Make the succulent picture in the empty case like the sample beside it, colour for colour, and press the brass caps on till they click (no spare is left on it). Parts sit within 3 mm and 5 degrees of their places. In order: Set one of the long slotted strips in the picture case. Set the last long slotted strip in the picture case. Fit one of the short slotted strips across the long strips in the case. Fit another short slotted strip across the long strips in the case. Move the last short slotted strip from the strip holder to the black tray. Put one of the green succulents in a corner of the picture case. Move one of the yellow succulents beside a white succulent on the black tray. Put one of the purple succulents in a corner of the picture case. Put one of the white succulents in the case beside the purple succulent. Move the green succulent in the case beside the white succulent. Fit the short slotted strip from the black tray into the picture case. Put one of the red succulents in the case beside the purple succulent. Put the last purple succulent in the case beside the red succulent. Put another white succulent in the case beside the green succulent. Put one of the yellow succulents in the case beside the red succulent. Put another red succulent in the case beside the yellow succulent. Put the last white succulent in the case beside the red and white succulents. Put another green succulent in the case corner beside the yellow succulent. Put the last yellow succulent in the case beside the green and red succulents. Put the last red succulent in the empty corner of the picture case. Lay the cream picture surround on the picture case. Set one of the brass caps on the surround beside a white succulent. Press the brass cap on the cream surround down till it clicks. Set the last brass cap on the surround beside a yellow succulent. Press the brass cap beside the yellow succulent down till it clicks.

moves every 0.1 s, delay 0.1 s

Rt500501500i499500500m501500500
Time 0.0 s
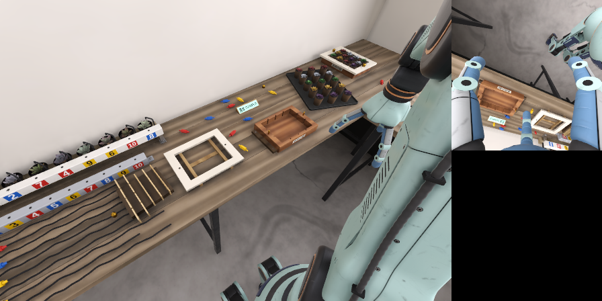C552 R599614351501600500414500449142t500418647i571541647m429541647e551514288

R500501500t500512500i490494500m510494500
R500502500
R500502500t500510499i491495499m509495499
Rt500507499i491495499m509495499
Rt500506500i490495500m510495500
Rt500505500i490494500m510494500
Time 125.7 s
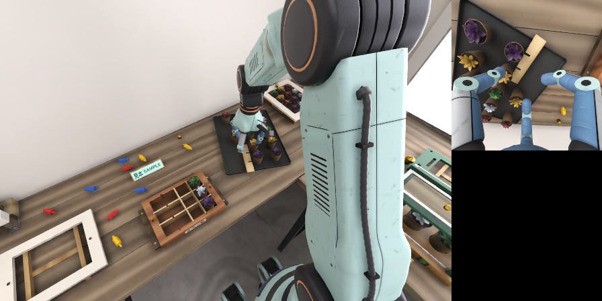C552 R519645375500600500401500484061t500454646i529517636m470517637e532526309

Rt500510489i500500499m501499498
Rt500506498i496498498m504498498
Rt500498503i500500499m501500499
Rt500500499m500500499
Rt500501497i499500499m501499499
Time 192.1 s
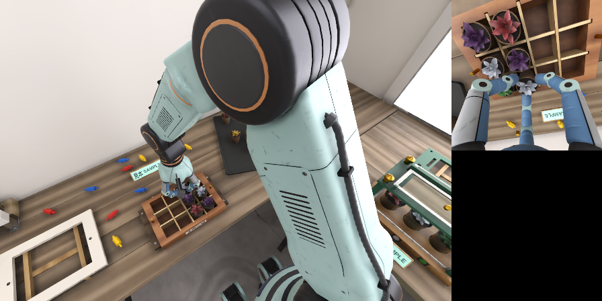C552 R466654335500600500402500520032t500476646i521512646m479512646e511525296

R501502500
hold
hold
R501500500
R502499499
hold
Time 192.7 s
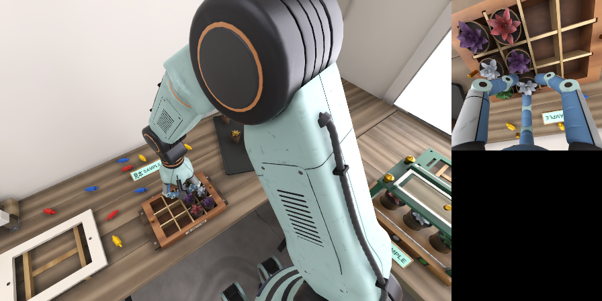C552 R467655335500600500402500520032t500476646i521512646m479512646e510526297

hold
hold
R500501500t500506498i493495497m507495497
R500501500t500502499i498498499m502498499
Rt500499500i501501500m499501500
R500499500t500497500i503502500m497502500
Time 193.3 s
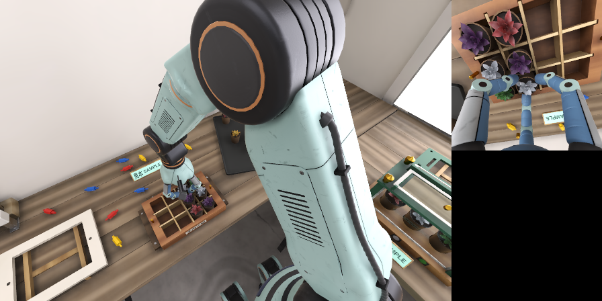C552 R467655334500600500402500520033t500475646i521512646m478512646e511526297

R500498500
R500498500
R500494500t500499500
R500490500t500499500i501501500
R500485500t500498500
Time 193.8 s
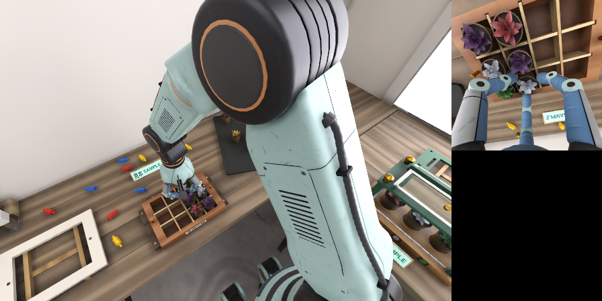C552 R467654334500600500402500520040t500472646i524514646m475514646e511525296

R501482501500499500500
R509482508500498500500m499501501
R520485516500496500500
R531492525500494500500i501500500
R539498531500492500500
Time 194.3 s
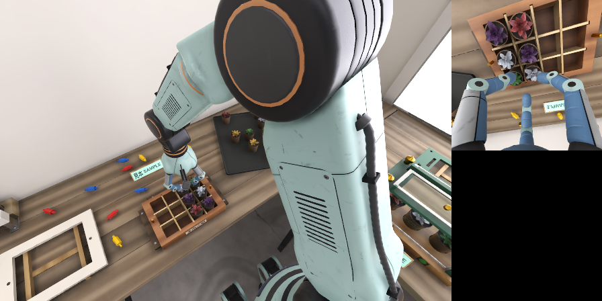C552 R471645338500600500401500517042t500471646i525515646m475515647e517522294

R542502534500492500500
R543502535500492500500
R542502534500492499500
R543501534501491499500
R542501534501491500500
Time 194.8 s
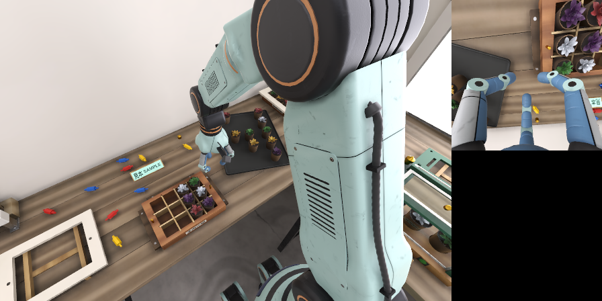C552 R494645356499600499400499502043t500471646i526515646m474515647e524522300

R542501534501492500500
R542502535501492499500
R541501534501492499500
R538501531500492499500
R534502528500492499500
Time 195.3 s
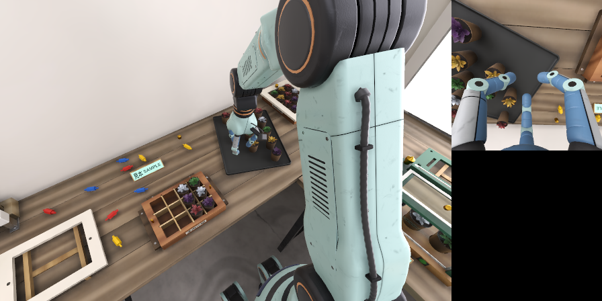C552 R517646374499600500401499486043t500471646i526515646m474515647e531526309

R524503520501495500500
R515504512501498500500
R508502506
R502501502
hold
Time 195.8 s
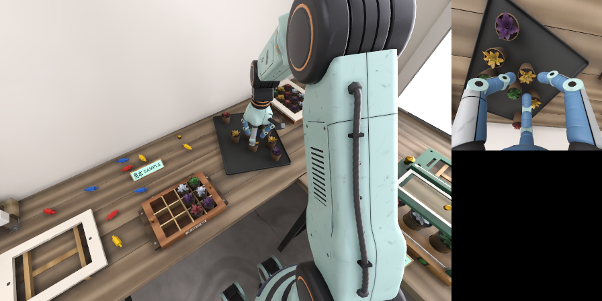C552 R529647384499600500402499478043t500471646i526515646m474515647e535530315

hold
hold
R500504500t500498501i502501501m498501500
R500510500
R500515499t500498500i501501500
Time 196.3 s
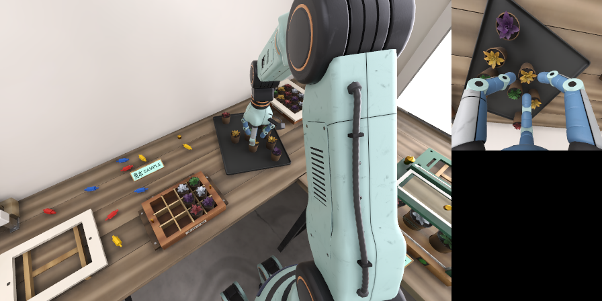C552 R529648384500600500402500478044t500470646i526515646m474515647e535530316

R499518499
R499516500
R500511500
R501506500
hold
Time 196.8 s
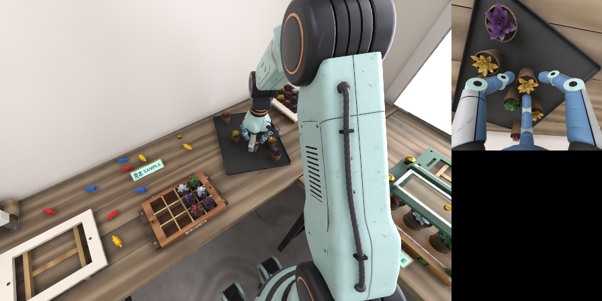C552 R529655384500600500402500478047t500468646i527516646m472516647e534533319

hold
hold
Rt500504500i496498500m505497500
hold
Rt500504500i496498500m505497500
Rt500504500i496497500m505497500
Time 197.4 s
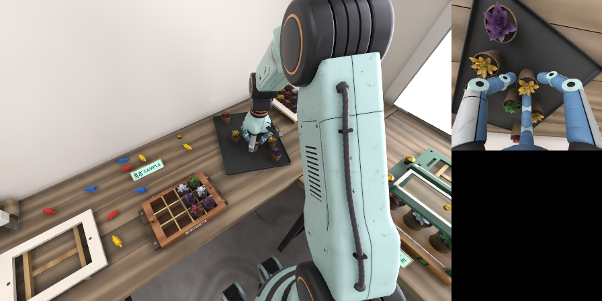C552 R529656384500600500402500478040t500472646i524514646m476514647e534534319

Rt500504500i496497500m505497500
Rt500504500i496497500m505497499
Rt500501499i497499499m504498498
Rt500505498i493496497m508496496
Rt500508497i489494495m511494495
Rt500509497i489494495m511494495
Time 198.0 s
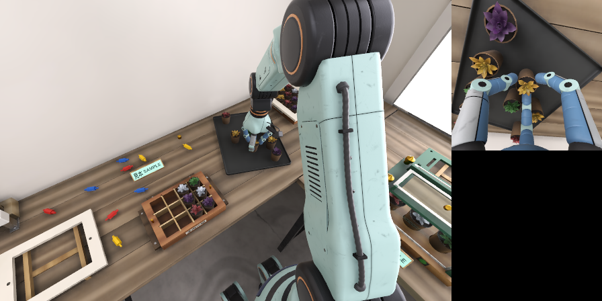C552 R529656384500600500402500478033t500474646i522512647m480512647e534533319

R500496500i489494495
R499489500
R500477500
R500465500m511494495
R495459493500501500500
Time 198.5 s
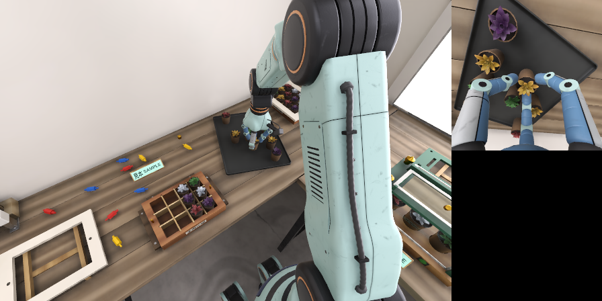C552 R529651383500600500402500478032t500475646i521512646m480511646e535531317

R487461483500502500500
R478472472499504500500
R471488463499506500500
R467498459500507500500
R466500457500507500500
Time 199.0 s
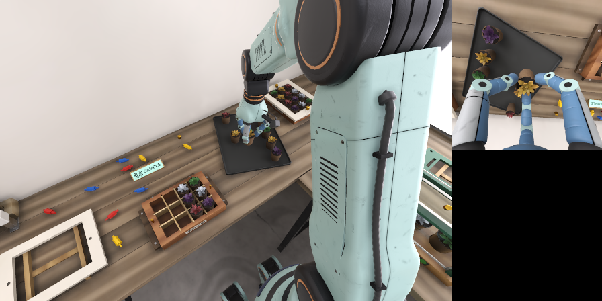C552 R520635373500600500401500484032t500475646i521512646m480511646e533521302

R467500457499507500500
R466500457499507500500
R466500457499507500500
R467500458499507501500
R466500457499507501500
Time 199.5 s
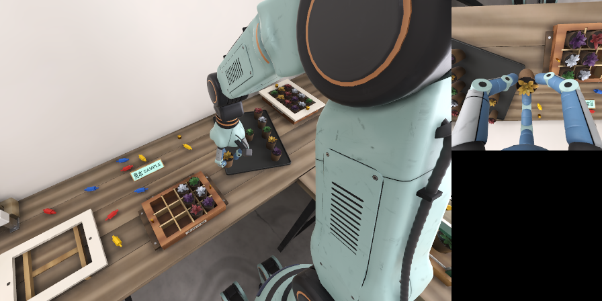C552 R501635349501600501400501498032t500475646i521512646m480511646e530516289

R466501456499507500500
R466500457499507500500
R466500457499507501500
R466501458499507501500
R467502459499508500500m510494496
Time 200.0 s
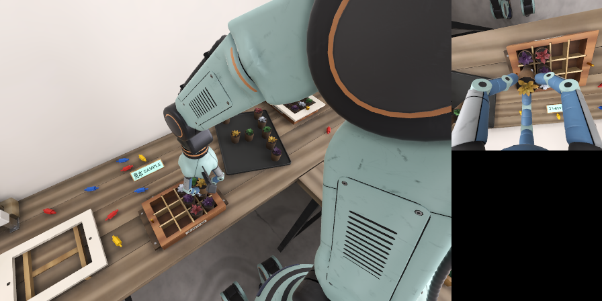C552 R483635326500600501401500511032t500475646i521512646m480511646e529513280

R472509466499507500500
R481521477
R490528488
R496526496
R499523499
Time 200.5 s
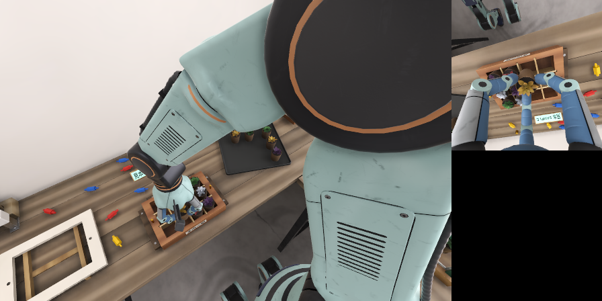C552 R470642310501600500402501520032t500475646i521512646m480511646e522515281

R500522500
R500520500
R500516501
R500511501
hold
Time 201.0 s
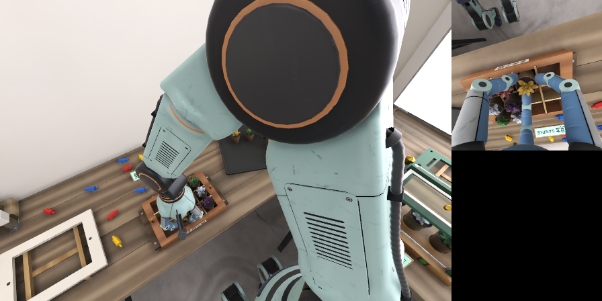C552 R470654310500600500402500520032t500475646i521512646m480511646e515520286

hold
hold
R500501500t500506498i492495497m507495497
Rt500502499i497498499m503498499
Rt500499500i501501500m499501500
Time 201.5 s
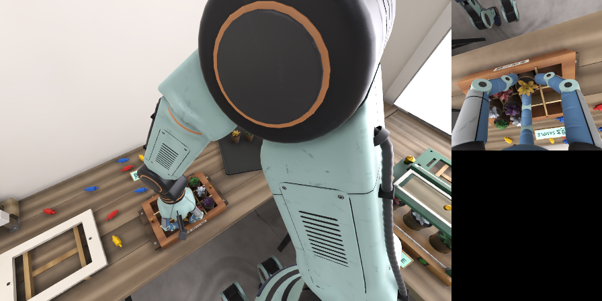C552 R470655310500600500402500520032t500475646i521512646m480511646e514520287

R500500500t500497500i503502500m497502500
Rt500496500i503502500m497502500
R500498500
R500494500t500499500m498501500
R500490499m497502500
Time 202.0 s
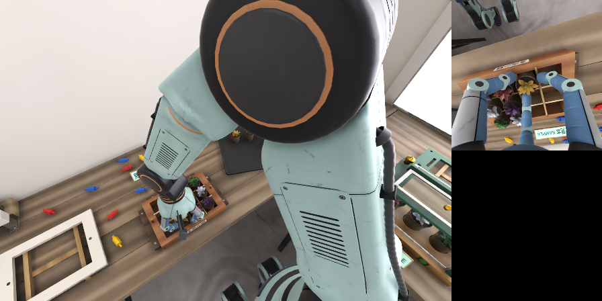C552 R470654310500600500402500520040t500470646i525514647m477513646e514520287

R500485499
R501481502
R507482512
R514484524
R520491536
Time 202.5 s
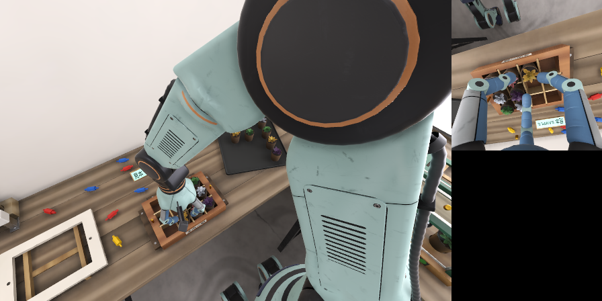C552 R472646314500600500402500520042t500471646i525514647m474515646e520517284

R524498543
R526501546
R526501546501500500500
R526501547
R527501548
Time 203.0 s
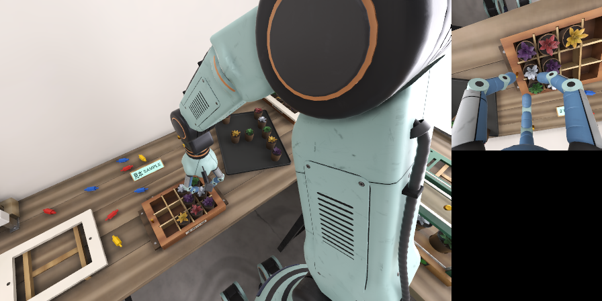C552 R485644337500600499402500519043t500471646i525514647m474515646e523518290

R526501546
R526501546
R527501548
R526501547
R526501547
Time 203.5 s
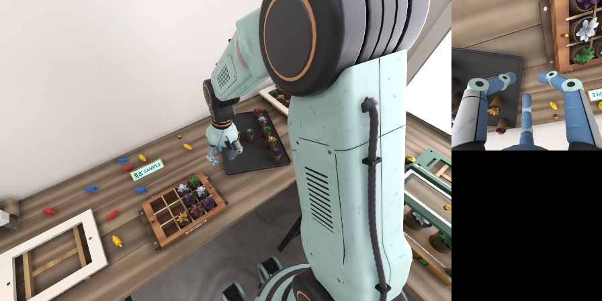C552 R500645363500600499402500519043t500471646i525514647m474515646e525523301

R526500547
R526500547
R527501547
R527501548
R527501548
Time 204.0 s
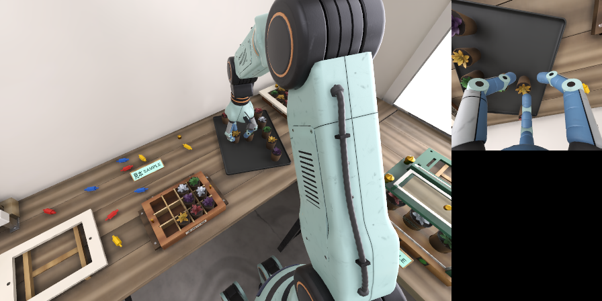C552 R515645388500600499402500520043t500471646i525514647m474515646e529532316

R526501546501500500500
R526501546
R526501547
R527501548
R525501544
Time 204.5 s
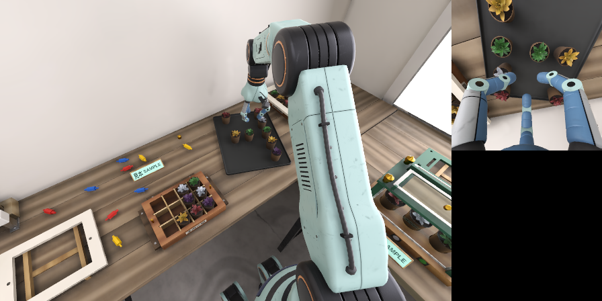C552 R530646413500600499402500520043t500471646i525514647m474515646e535547332

R521501539
R515502528
R510503518
R504502509
hold
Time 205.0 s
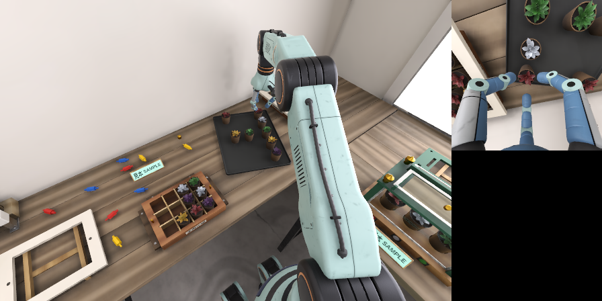C552 R539647429500600500402500520043t500471646i525514647m474515646e541565343

hold
hold
R500500500
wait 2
R500505500t500498500i502502500m498501500
R500510500
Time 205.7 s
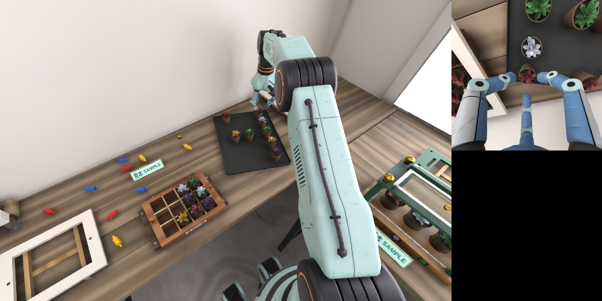C552 R539647429500600500402500520043t500471646i525514647m474515646e541566343

R499516501i502501500m499501500
R499518501
R499516501
R500511500
R500506500
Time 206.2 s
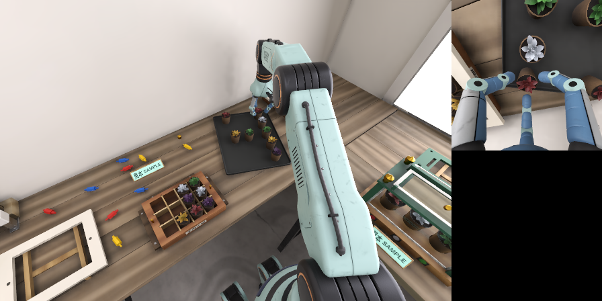C552 R538655429500600500402500520047t500469646i527516647m473516647e541569345

hold
R500500500
hold
Rt500504500i495497500m504497500
hold
Rt500504500m504497500
Rt500504500i495497500m504498500
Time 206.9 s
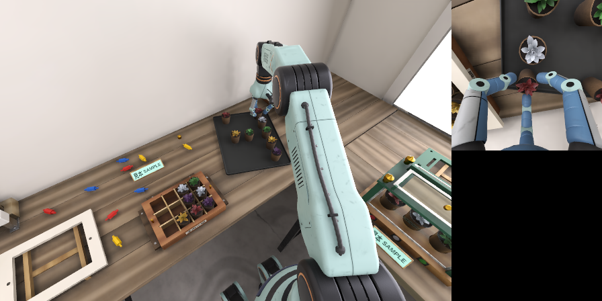C552 R538656429500600500402500520039t500472646i523513647m476514647e541570345

Rt500504500i495497500m504498500
Rt500502500i498499500m504498500
Rt500502499i496498498m504498498
Rt500506498i492495496m508496497
R500499500t500507497i490494495m509495495
R500492500t500506498i492496497m507496497
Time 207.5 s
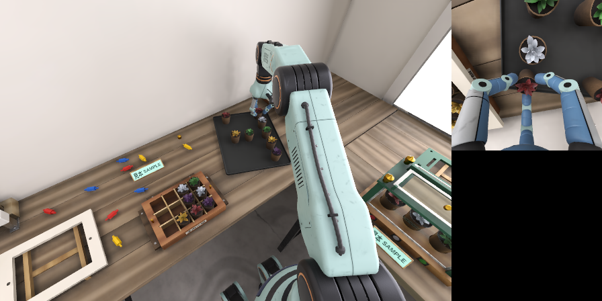C552 R538656429500600500402500520033t500475647i521512647m479512647e541570345

R500483500
R500470500
R499460497
R492460487
R483466475
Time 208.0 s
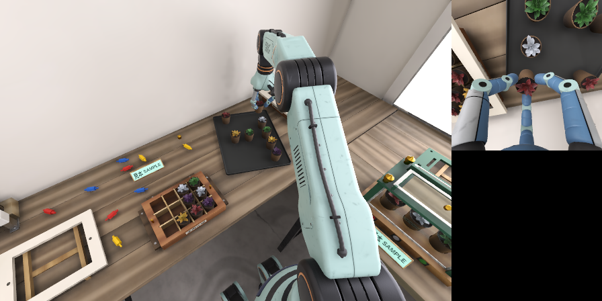C552 R538644429500600500402500520033t500475646i521512647m479512646e541565343

R475480463
R471493455t500506498i492495496m508495497
R469499452t500507497i490494495m509495496
R469500453t500508497i489493495m510494496
R468500452i490494496
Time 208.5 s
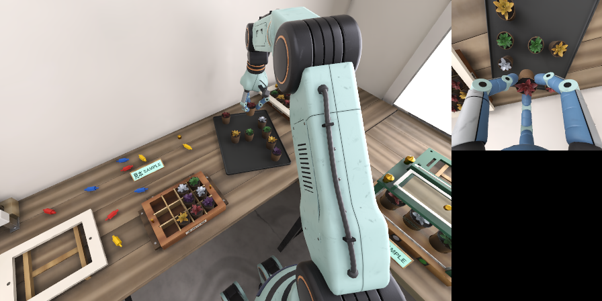C552 R525635410500600501402500520032t500475646i520512646m479512646e534542328

R469500453
R469500453
R470500454
R470500454
R469500453
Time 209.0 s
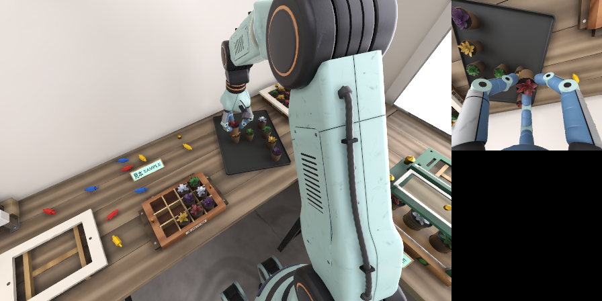C552 R508635385500600501402500520032t500475646i520512646m479512646e528528311

R470500454
R469500453
R469500454
R468500453
R469500454
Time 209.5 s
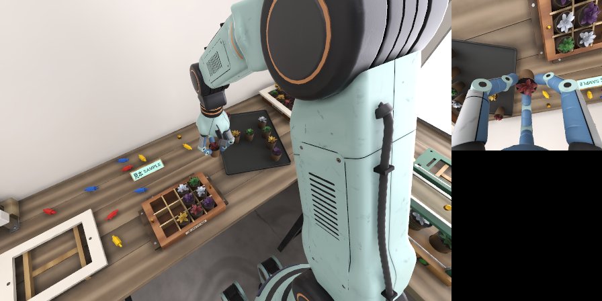C552 R491635359500600501402500520032t500475646i520512646m479512646e525520297

R470500455
R470500455
R469500454
R469501455499500500500
R471504457
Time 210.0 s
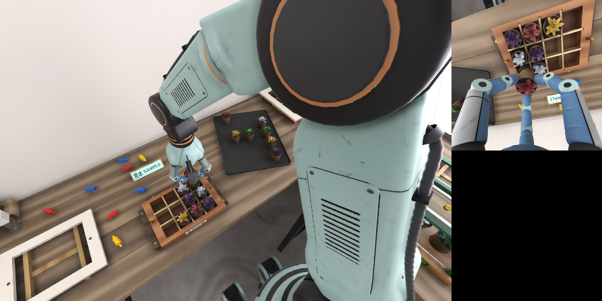C552 R474635334500600501402500520032t500475646i520512646m479512646e523517287

R478515468
R487525481
R495527493
R498524498
R500523500
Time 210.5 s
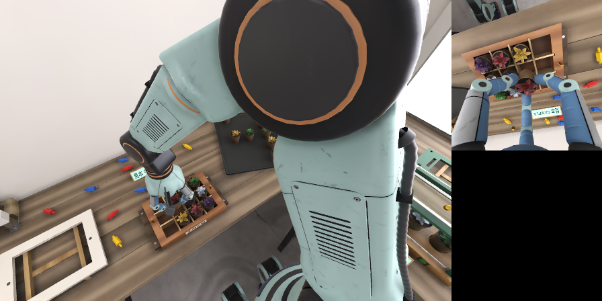C552 R464644319500600501402500520032t500475646i520512646m479512646e516519286

R500522500
R500518500
R500514500
hold
R501502500
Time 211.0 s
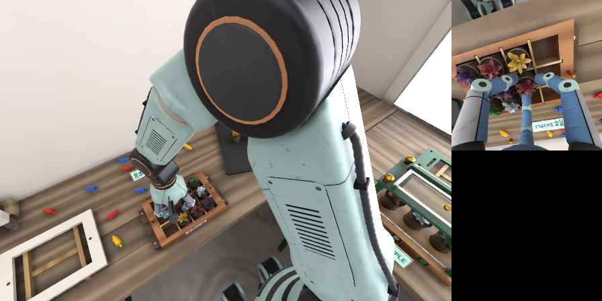C552 R464654319500600500402500519032t500475646i520512646m479512646e510523291

hold
R500500500
Rt500506498i493495497m508495497
Rt500502499i498498499m503498499
R500501500t500499500i501501500m499501500
Rt500497500i502502500m497502500
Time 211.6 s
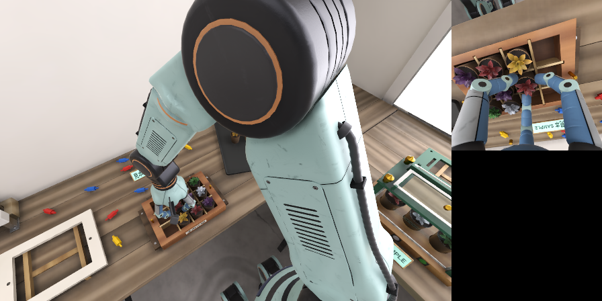C552 R464655319500600500402500519034t500474646i521512646m478512646e510523291

R500500500t500497500i503502500
R500499500i502501500m498501500
R500498500i503501500
R500494500i502501500m499501500
R500489500m499501500
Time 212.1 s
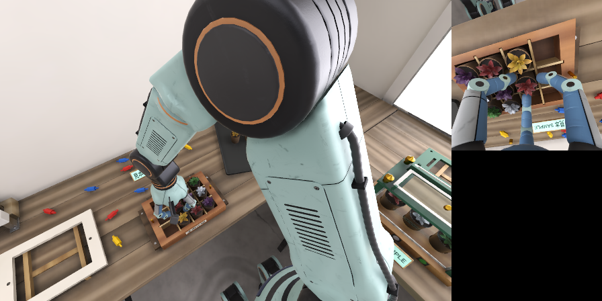C552 R464654319500600500402500520040t500471646i524514646m476514646e510523291

R500485500t500499500
R501482502
R508482510
R516484521
R525491531
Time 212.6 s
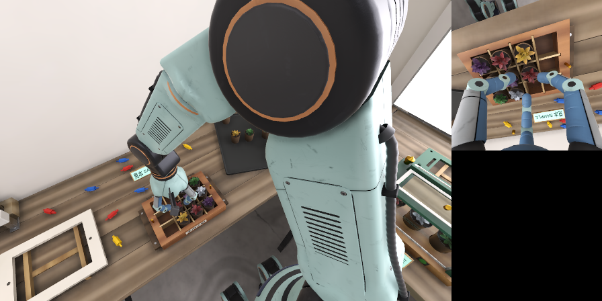C552 R466646322500600500402500519043t500470646i525514646m475515646e515520288

R531498538
R532501541
R532501542
R533501542
R533501541
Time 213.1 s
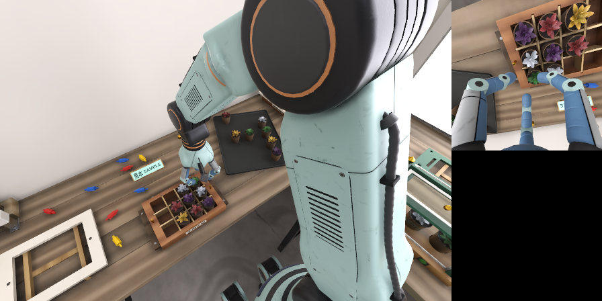C552 R483644343500600500402500520043t500470646i525514646m475515646e521520293

R533501542
R533501542
R533501542
R533501542
R533501541
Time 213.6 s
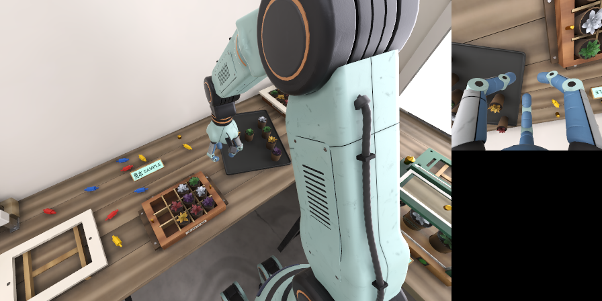C552 R501645366500600500402500520043t500470646i525514646m475515646e525524303

R533501541
R532501541
R533501542
R532501541
R533500542501500500500
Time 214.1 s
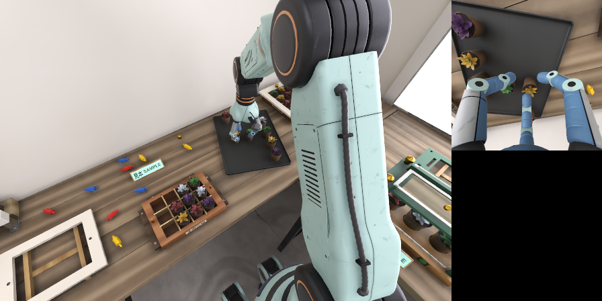C552 R519645388500600499402500520043t500470646i525514646m475515646e530531316

R532500542
R532501541
R530502538
R527502534
R519502524
